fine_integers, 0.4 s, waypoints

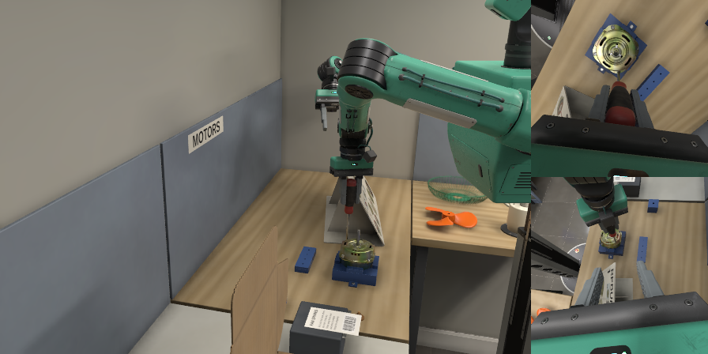R 434 -315 1213, 0 67 -74, 100 0 0, 50. L 410 -123 1048, 0 8 -100, 98 18 1, 29. Base. Camera 660 1187 1563, -1 -95 -32, -100 1 0
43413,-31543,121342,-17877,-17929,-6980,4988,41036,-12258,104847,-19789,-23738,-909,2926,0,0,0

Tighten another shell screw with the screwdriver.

43428,-31557,121343,-17876,-17928,-6978,4988,41097,-12218,104460,-26945,-15401,-1013,45,6,-6,-1
